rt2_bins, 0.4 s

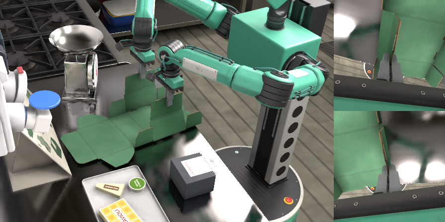R 588 -139 148, 0 -1 -100, 0 -100 1, 2. L 586 56 143, 0 1 -100, 1 -100 -1, 2. Base. Camera 1344 1169 1115, -45 -66 -60, -85 53 5

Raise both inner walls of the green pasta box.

0 128 101 125 128 128 128 255 128 155 125 128 128 128 255 128 128 128
